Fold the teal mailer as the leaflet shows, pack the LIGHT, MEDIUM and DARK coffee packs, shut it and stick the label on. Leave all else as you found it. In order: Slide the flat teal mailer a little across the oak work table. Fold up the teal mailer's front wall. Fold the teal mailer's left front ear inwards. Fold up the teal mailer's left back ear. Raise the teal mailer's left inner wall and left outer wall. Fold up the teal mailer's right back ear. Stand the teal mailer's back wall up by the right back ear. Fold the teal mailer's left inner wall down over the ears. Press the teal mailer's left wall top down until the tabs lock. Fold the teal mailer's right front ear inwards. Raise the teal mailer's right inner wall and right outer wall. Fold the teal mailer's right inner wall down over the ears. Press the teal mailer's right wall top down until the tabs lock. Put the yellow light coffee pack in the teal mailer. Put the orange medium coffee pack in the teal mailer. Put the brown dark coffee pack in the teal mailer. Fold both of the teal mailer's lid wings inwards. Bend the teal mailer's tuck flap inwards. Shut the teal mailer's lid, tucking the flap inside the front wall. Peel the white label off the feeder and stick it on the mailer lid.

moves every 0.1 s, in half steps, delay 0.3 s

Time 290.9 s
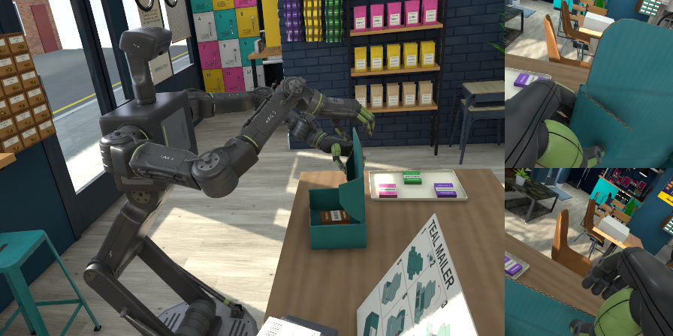C524 R559601512539591512592463485040t515520624i521574625m504574625r488574622l472576609e465599462 L560638538511558420401513495022t515471624i521434625m504435625r487435622l472437609e497602643

R497508499t500507499i500496500
Rt500496501i500501501m500501501
Rt500499500i500498500m500497500r500497500l500497500
Rt500501500i500498500m500498500
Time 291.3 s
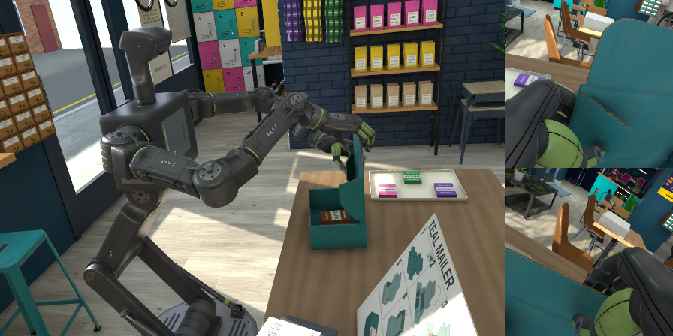C524 R559609512539591512592463484028t515528623i521569625m504571625r488571622l472573609e464602461 L560638538511558420401513495022t515471624i521434625m504435625r487435622l472437609e497602643

Rt500503501i500496500m500495500r500495500l500496500
Rt500502500i500498500m500499500l500497500
Rt501512497i500492498m500496499
Rt500504499i500497499m500499500
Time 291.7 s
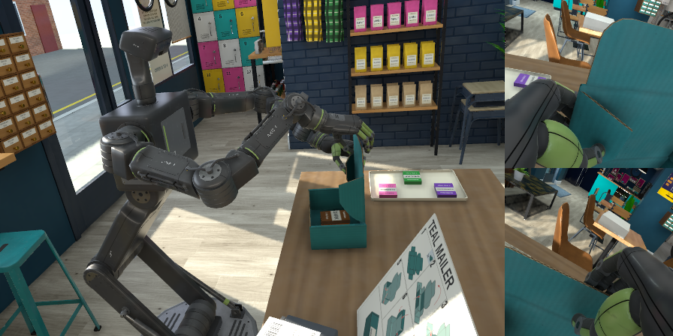C524 R559609512539591512592463484026t515527624i521567625m504569625r488568622l472570609e464602461 L560638538511558420401513495022t515471624i521434625m504435625r487435622l472437609e497602643

Rt500509497i500494498m500497499r500497500l500497500
Rt499496501i500502501m500501500
Rt500505499i500497500m500498500
Rt499495503i500502502m500497501
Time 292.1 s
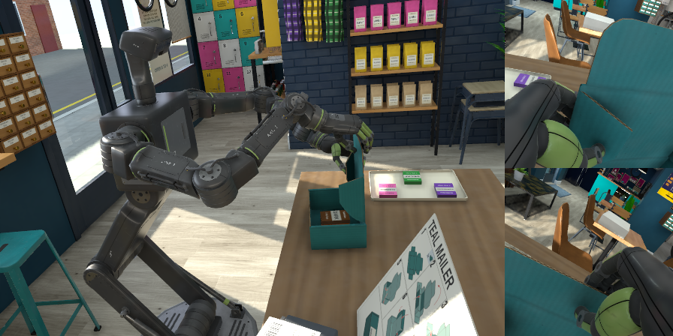C524 R559609512539591512592463484014t516535623i521561624m504566625r488565622l472568609e464602461 L560638538511558420401513495022t515471624i521434625m504435625r487435622l472437609e497602643

Rt500503500i500499500m500498500
Rt500495502i500502501m500498501
Rt500498500i500499500m500499500r500498500l500497500
Rt500502500i500498500
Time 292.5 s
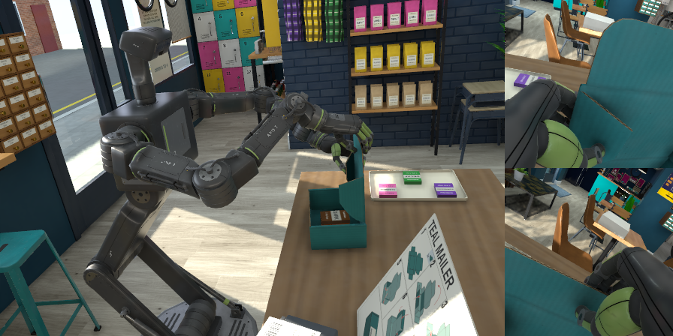C524 R559609512539591512592463484012t515535624i521561625m504563625r488562622l472565610e464602461 L560638538511558420401513495022t515471624i521434625m504435625r487435622l472437609e497602643

Rt500499500i500499500r500498500
Rt500506499i500497499m500498499
Rt500502500i500497500m500495500r500497500l500497500
Rt500505499i500497499m500499500
Rt501513496i500493498m500497499
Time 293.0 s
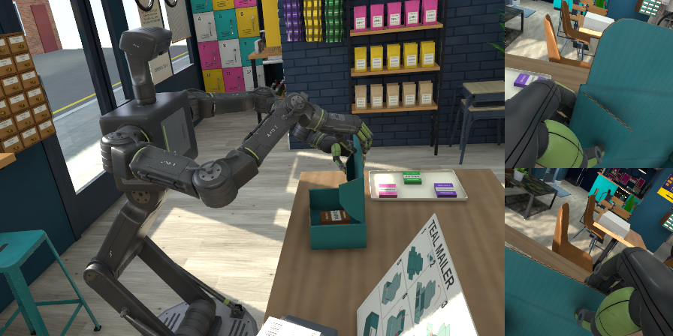C524 R559609512539591512592463484012t515534624i521560625m504562625r488560622l472562610e464602461 L560638538511558420401513495022t515471624i521434625m504435625r487435622l472437609e497602643

Rt503523490i499487495m500494497
Rt502517493i499491497m500495498r500496500l501497499
Rt501511496i499493498
Rt502513494i500491496r500496500
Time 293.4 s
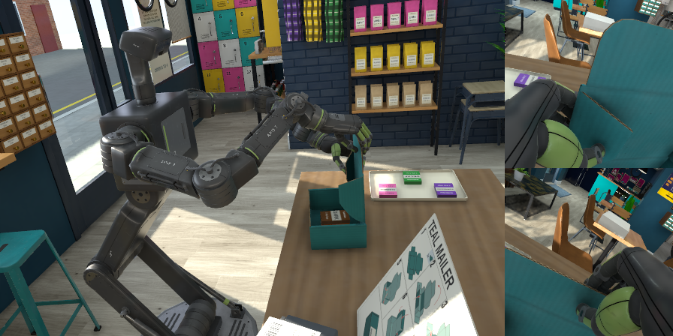C524 R559609512539592512592463484000t515542622i521555624m504557624r488558622l472561610e464602461 L560638538511558420401513495022t515471624i521434625m504435625r487435622l472437609e497602643

Rt503524488i500486494m501495498r500495498
R494498499501502497500t503525487i499485493r501494498
R486502500498504485500t503526487m500495498
R478506502496506472500i498485493m500495498r501495498
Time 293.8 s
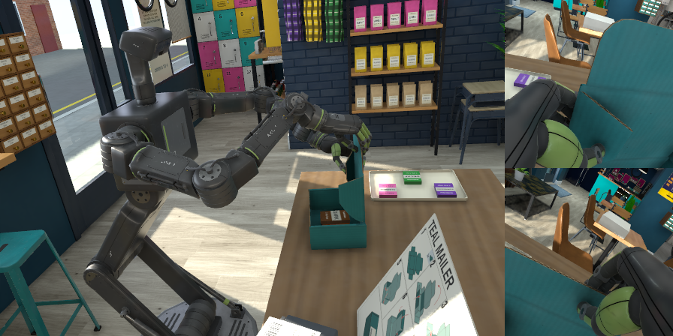C524 R559609512538592512592463484000t515542622i521554624m504556624r487556622l472560609e464602461 L560638538511558420401513495022t515471624i521434625m504435625r487435622l472437609e497602643

R472510504496506467500i500484493
R471514502496506467500e474542481 Lt500499500
R473518503498508466500e474544485
R476522503498508466500
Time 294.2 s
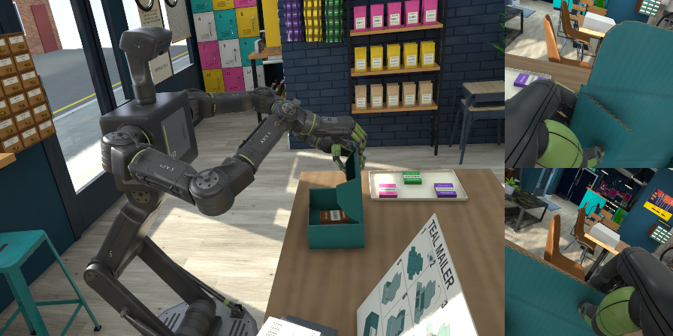C524 R557609512551585509585451483000t515542622i519555624m504555624r488555622l472560609e462606459 L560638538511558420401513496023t515472624i521434625m504435625r487434622l472437609e497602643

R478526502497508469500
R482532502497508469500
R484538501499508468500
R486544500499508468500
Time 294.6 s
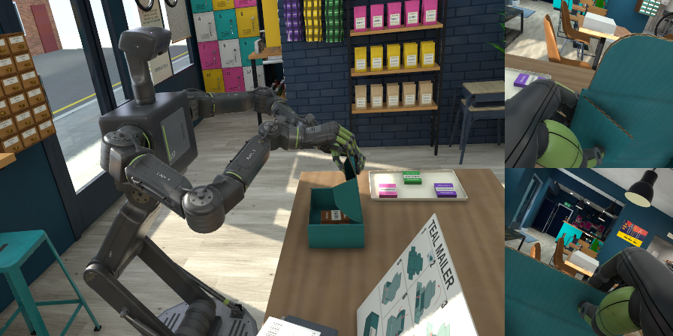C524 R552611513571570505569430481000t515543622i520555624m504556624r488556622l472561609e456615455 L560638538511558420401513496023t514472624i521434625m504435625r487434622l472437609e497602643

R492548498499508468500
R496552498498508471500e478554521
R501556497499508472500e482548523 Lm500501500
R503552498499508472500t504525487i500486494m500493497l500498500e486546527
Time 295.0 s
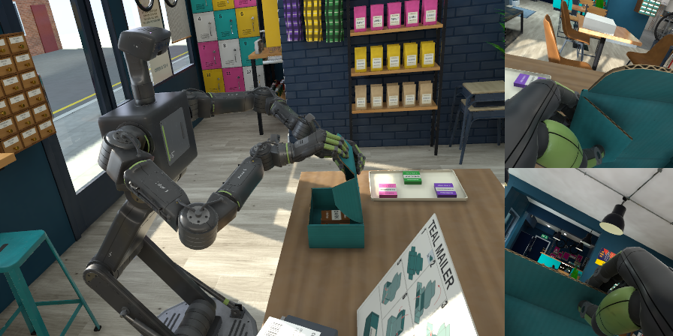C524 R548613513587550500549415481000t515543622i520555624m504557624r487557623l472562609e451626456 L560638538511558420401513496023t514472624i521434625m504434625r487433623l472437609e497602643

R503552498499508472500e489542531
R502548499500506474500t505528486
R502538499500502486500i498488495r501491496l500498499
Rt504521490i498491496m500493497r500493497l500498500
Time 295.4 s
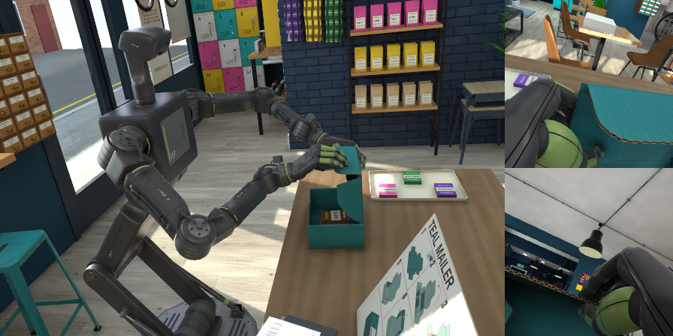C524 R549621513596528494527405481000t514541623i521553624m504558624r487559623l472559609e447636460 L561638538511558419401513495023t515471624i521433625m504433626r487433623l472437609e498602643

R503512498505500516500t501507497i499496499m500497499r500497499l500499500
R501500497505498527500t500498500i501500500m500501500r500501500l500502500
R501490497505496530500t500498500i501501500m500501500r500501500l500503500
R499484498505496527500l500502500
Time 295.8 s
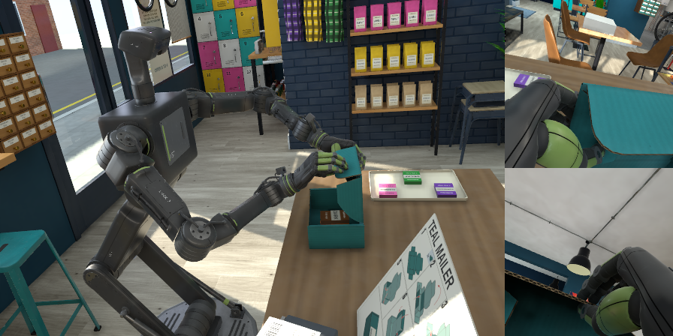C524 R549623513598517493515403482000t514542623i521554624m504560625r487561623l472559609e446640463 L560638538511558420401513495023t515471624i521433625m504433626r487433623l472437609e498602643

R499478498505496527500t500498500i500502500m500502500r500502500l500503500
R499476498505496527500t500493500i501506500m500506500r500508500l500507500
R501474497504496526500t501491501i500508500m500507500r501506499
R505476497502496525500t501491501i499509500m500506500r501505498l500506500e521458484
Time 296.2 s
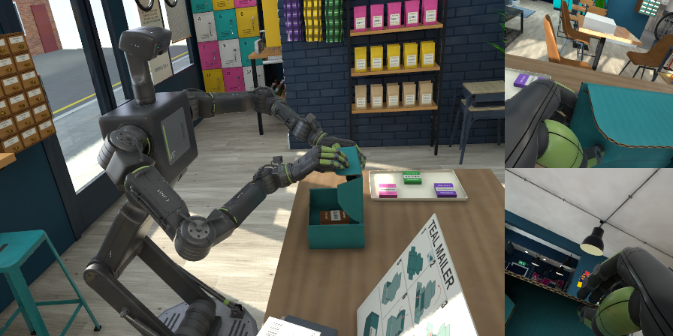C524 R548621513594535496534408480005t514539623i522556625m504561625r487563624l472561609e446637461 L561638538511558420401513496023t515471624i521433625m504433626r487433622l472437609e497602643

R508476497502496525500t501492501i498509500m500503500r500501498l500504500
R506476499504496526500t501493501i499506501m500502501r500502499l500505500
R496470498505496527500 L497498499
R484464501505494530500t500496500i500502500m500502500r500502500l500503500
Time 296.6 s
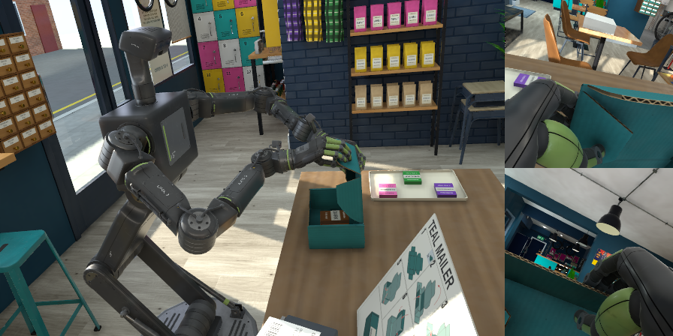C524 R549617513585553499551417480022t514530624i522566625m504568625r488569622l472568609e450631458 L560638538511558420401513496023t515472624i521434625m504434626r487434622l472437609e497602643

R471458502504494533500i500501500
R466458502504494533500t500498500e516442488
R475470502501496521500m500501500
R488488500500498507500
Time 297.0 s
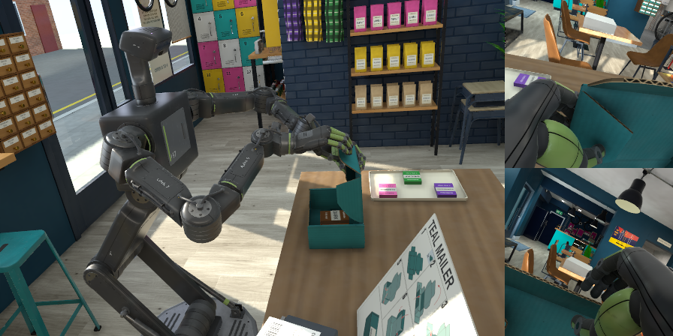C524 R547610513570572505571432480032t515524624i521571625m504570625r488571622l472573609e455619455 L560638538511558420401513495023t515472624i521434625m504434626r487434622l472437609e497602643

hold
hold
hold
hold
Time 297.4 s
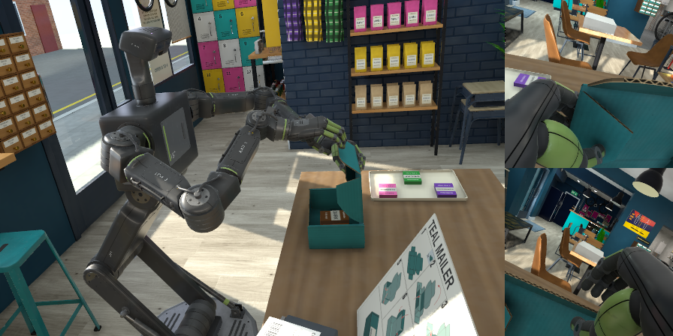C524 R543607513563578507577439481034t515523624i521571625m504571625r488571622l472573609e456613454 L560638538511558420401513495023t515472624i521434625m504434626r487434622l472437609e497602643

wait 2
R514474503501502513500t500499500i500501500m500502500r500502500l500502500
R533452508500504526500t500498500i500502500l500503500
R550458509497502533500m500502500r500502500
R561482507493498535500t500497500i500502500m500502500r500502500l500502500
R564494505492496533500t500498500
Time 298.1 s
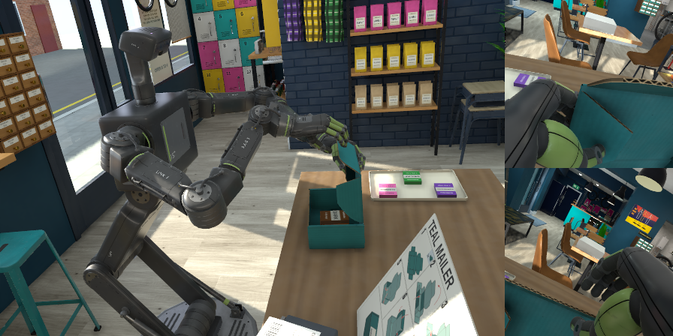C524 R545604514558581506581444480035t515522624i521572625m504572625r488572622l472574609e457611455 L560638538511559420401513495023t515472624i521434625m504434625r487434622l472437609e497602643

R560500505494496532500t500498500i500502500m500502500r500502500l500501500
R539516506499496532500i500501500
R518532510503498531500t500499500i500501500l500501500 L497498499502498499500
R504538510506498529500r500501500 L498494504505498497500t500501500i500499501m500499500r500500499l500498500
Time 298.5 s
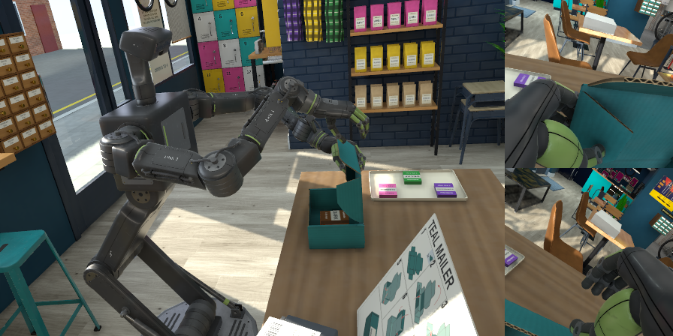C524 R558601515535594503593466483040t515520624i521574625m504574625r488574622l473577609e468599466 L560638538511558420401513495023t515472624i521434625m504434625r487434622l472437609e497602643

R497534507504498526500t500498500i500501500m500501500r500501500l500502500 L495492508507498493500t500504500i500496501m500496500r500496500l500492500
R489528502504500521500 L495490510509498492500t500506500i500495500m500494500r500495499l500491500
R485520502503500517500 L495490510509498492500t500505500m500495500r500494500l501490500e501484502
R488512500502500511500 L497490511509498492500t501507500i500495500m500494500r500494500l500492500
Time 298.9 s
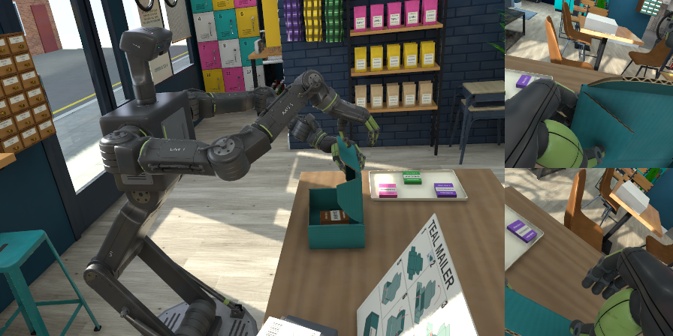C524 R561608518512599505598489485041t515519624i521575625m504575625r488576622l473577609e473594477 L560638539513560421401514495024t515473624i521433625m504434625r487434622l472436609e497602643

L499492510509498492500t501506500i500495500m500495500r500494500l500493500
Rt501499500 L499492510509498492500t501507500i500495500m500495500r500495500l500495500
L497490511510498494500t501506500i500495500m500495500r500495500l500495500
L496486517516496492500t501505500
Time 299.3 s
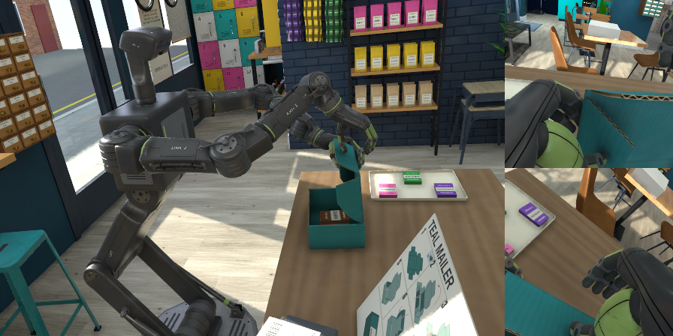C524 R559612518501600507599500485043t515518624i521576625m504576625r488576622l473579609e474593480 L560636541518564425402521495039t514481624i521427625m504427625r487427622l472425610e497599644

L496484524521494489500t501505500i500497500m500497500r500497500l500497500
L497482530523492488500t500501500i500498500
L502484534523492488500t500497500i499500500m500500499r501500500l500500499
L507486533519494488500i500501500m500501500l500501500
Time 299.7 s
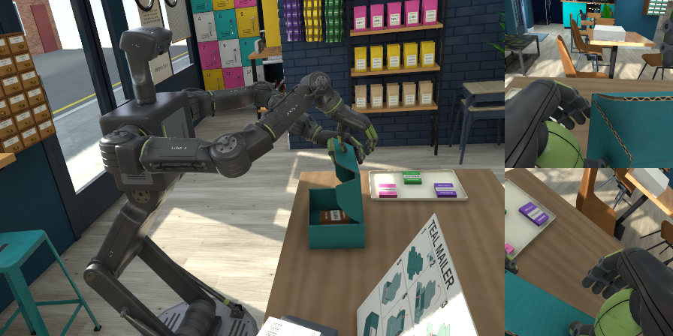C524 R559612518501600507599500485044t515517624i521576625m504576625r488576622l473579609e474593481 L560635545523570433404527495052t515488624i521422625m504421626r487421622l472419610e497597646

Rt500500501 L509490530515496490500i500501500r500501500
L506494517
hold
L497498499
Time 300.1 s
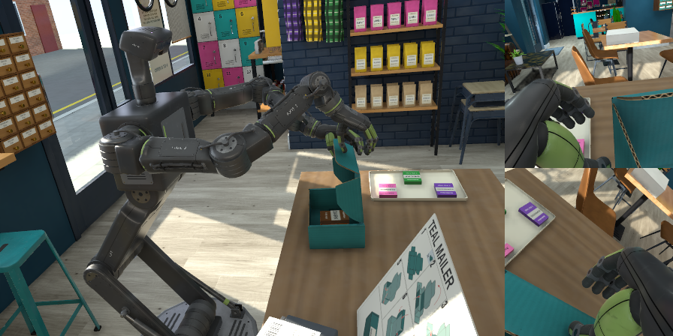C524 R559612518501600507599500485044t515517624i521576625m504576625r488576622l473579609e474593480 L562632554534578447407537495050t516486624i521421625m504421625r488421622l472419609e495593648

hold
hold
Rt500499499
L496498498
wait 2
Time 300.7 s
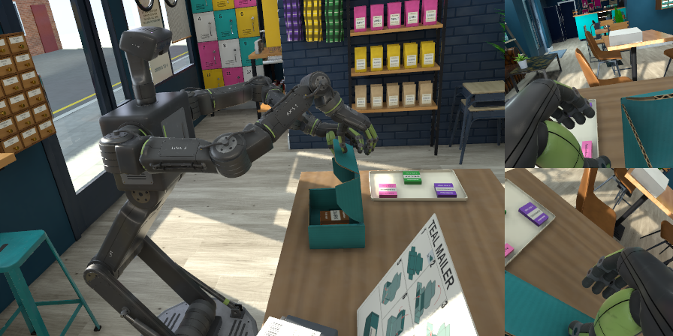C524 R559612518501600507599500485043t515518625i521576625m504576625r488576622l473579609e474593480 L563632555534578447407537495050t516486624i521421625m504421626r487421622l472419610e495592649

hold
R475506502500500496500i500501500m500501500r500501500 L516500518502496503500t500497500i500502500m500501500e500490500
R454512505499498494500t500498500i500502500m500502500r500502500l500501500e484524460 L536506534503492508500t500492499i500504499m500503499r500503500l500503500e497484499
R445516506499498494500e482526457 L534512524502486518500t500497500i500502500m500501500
R445518506500500493500 L522518501502482525500t500490499i500505500m500504500r500505500l500504500
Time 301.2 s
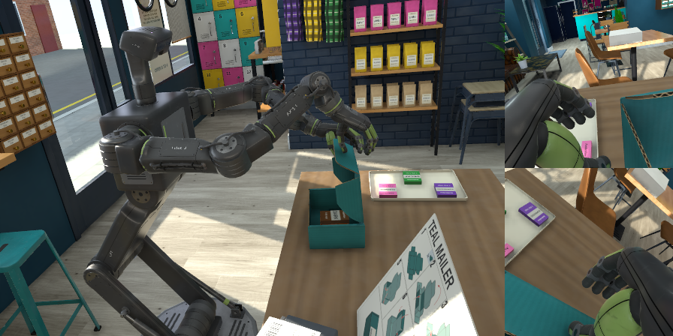C524 R559612518501600507599500485044t515517624i521576625m504576625r488576622l473579609e474593480 L563632554534578447407537495050t516486624i521421625m504421626r487421622l472419610e495592649

R448522507499500491500t499497500 L514520489503480527500t500497500i500501500m500501500r500503500
R449524506499500491500 L514522489505478527500t500489498i500506499m500504499r500504500l500504500
R452530506499500491500t499497501 L515522490504478528500t500499500i500501500m500501500
R455532507499500491500t499497501 L515522490504478528500t500492499i500505500m500503500r500504500l500505500
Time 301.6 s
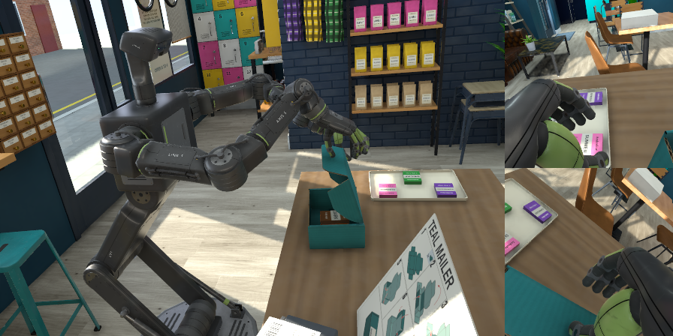C524 R548616520508600506599493486045t515517624i521577625m504578625r488578622l473580609e469601469 L570636559527583452404523485039t516478624i521426625m504424625r487425622l472423610e498589644

R457532506498500489500 L515522490504478528500t499502502i500502501m500504501
R455534504498502489500 L514522489504478528500t499500501i500503500r500504500l500504500e516498443
R460538504497502488500 L514522489504478528500i500503500m500505500r500503500e514496439
R464542503497500483500t500499500 L515522490503478527500t500494498i500504499m500502499r500505500l500504500
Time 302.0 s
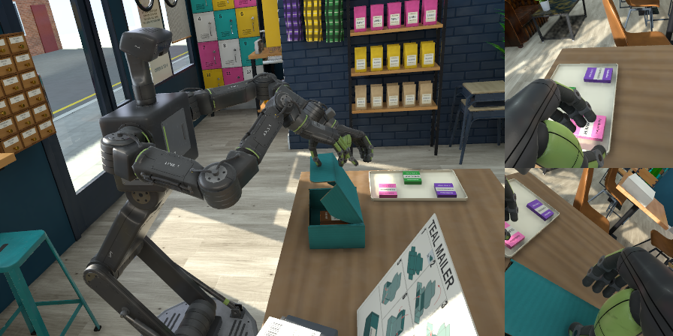C524 R540622521514599505598487485047t514516624i521578625m504578625r488578622l473580609e466606465 L573641557518588457404505471031t516473623i521428625m504426625r487428622l472426610e501588636

R464544503498500482500t501499500 L515524490503480527500t501484495i500508498m500504498r500503500
R467540504499502484500 L511528488504480526500t500497500i500501500m500501500
R478526502498500489500 L499542465503488517500t501492498i500503499m500503499
Rt501500500 L486554443501496506500t500508503i500498502m500502501
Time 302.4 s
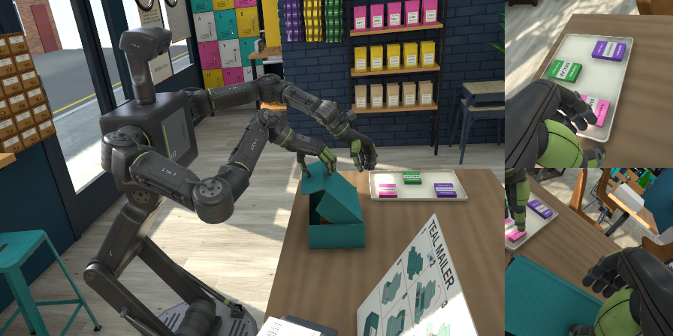C524 R532630522524597503596477485048t515515625i521578625m504578625r488578622l473580609e461614460 L576647555505592460411486456026t515473624i521433625m504432625r487432622l472430610e504588624

R499500498500500500500 L477554441t500499500i500501500m500501500
R500498500t500501500 L473542453t499507502i500499501m500501501
L481524474
hold
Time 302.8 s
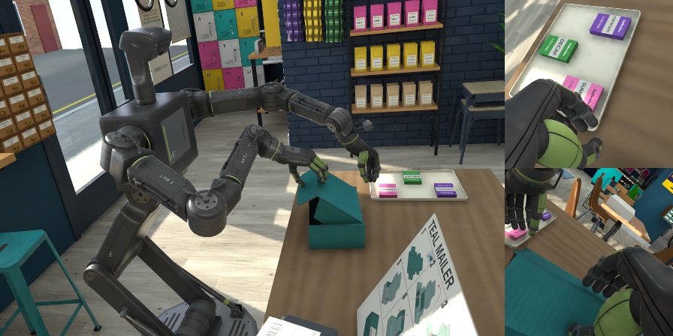C524 R528636522532595502594469485048t515515625i521578625m504578625r488578622l473580609e457619458 L576656548496592462418475448014t516464622i521436624m504435624r487434622l472432610e506593610

Rt499502499
hold
hold
hold
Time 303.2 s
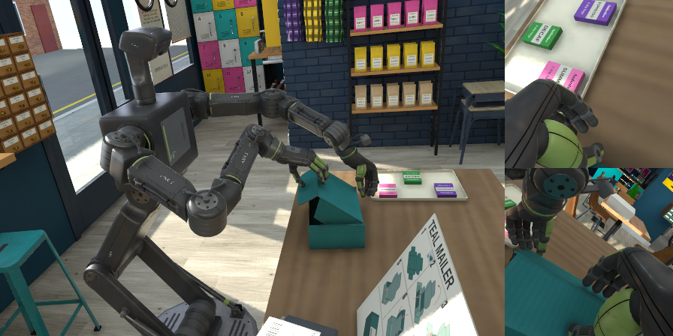C524 R528636522531595502594469485048t515515625i521578625m504578625r488578622l473580609e457619458 L573662541496592462418475448020t515470624i521435625m504435625r487434622l472432610e505597605

hold
L499498503
hold
Rt500501501
hold
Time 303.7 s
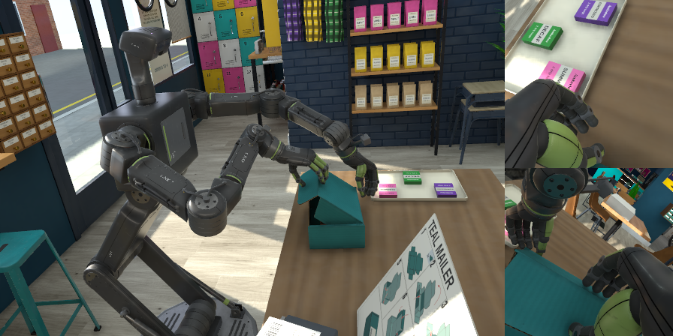C524 R528635523531595502594469485047t515516624i521578625m504578625r488578622l473580609e457619458 L573662541496592462418475448021t515471624i521435625m504435625r487434622l472432610e505597605

hold
Rt500501500
Rt499500500i500501500m500501500r500501500l500501500
R502504499499500494500t499500500 L493498500
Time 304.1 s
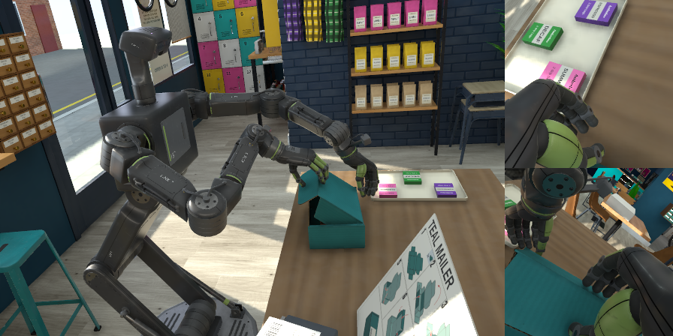C524 R528635523531595502594469485047t515516624i521578625m504578625r488578622l473580609e457619458 L573662542496592462418475448021t515471624i521435625m504435625r487434622l472432610e505597605

R505514497497502483500t500501500i499500500m500499500r500499500 L486500500
R507520496496502474500i500499500r500499500 L484500501
R507520496496502472500t500503500e481524493 Lt500501500
R505518497495502470500t501505499i500498500r500497500l500497500e481524496
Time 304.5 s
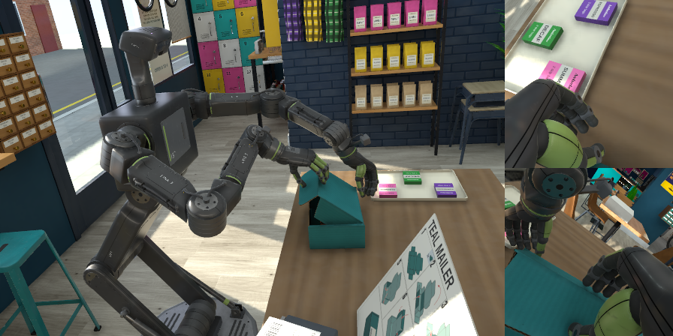C524 R529636522534594502593466485048t515516625i521578625m504579625r488579622l473580609e457619458 L572663542496592462418475448021t515471624i521435625m504435625r487434622l472432610e505597606

R504518500494502468500t501511498i500495499m500498499r500495500l500494500e480530498 Lt499503500
R503518501495502470500t502520496i499491498m501495499e479532501 Lt499504501
R503518501496502472500t502524495i500488498m501494499l500496500e482530502 Lt498504501
R503514501498502478500t502516497i500493499m500496499r500497499 Lt498505501
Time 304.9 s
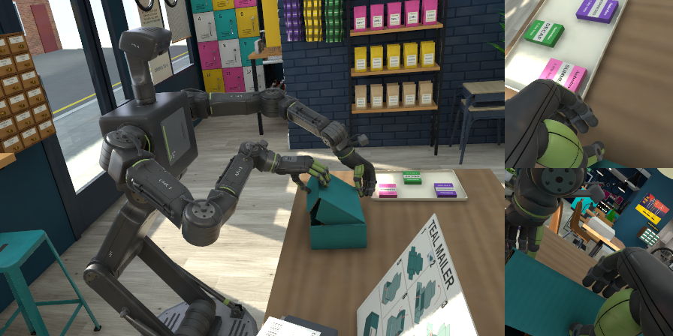C524 R531640521555583497582445485043t515518624i521576625m504577625r488576622l473578609e452626457 L571662542496592462418475448019t516469624i521435625m504435625r487434622l472432610e505596607

Rt500506500i500495500m500496500r500496499l500496500
R501502502t501500500i500499500m500498500r500497499
Rr500498500 Lt497505500
Rr500500501
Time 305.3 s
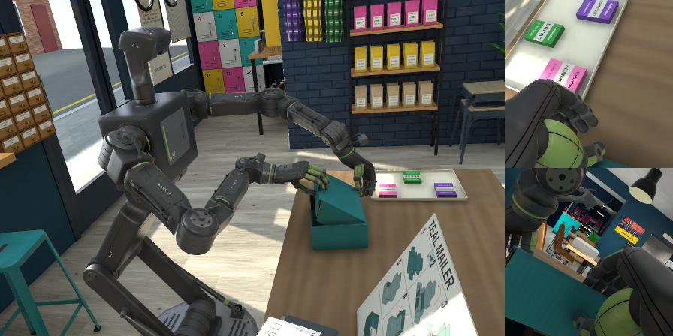C524 R532642521567575495573434485031t515527623i521571624m504574624r487574621l473574609e450630457 L571662542496592462418475448020t516470624i521435625m504435625r487434622l472432610e505596607

R497506499500498496500i500499500r500499500
R491514496498496489500r500498500 Lt497505501
R487522494499494487500
R484524493498496485500
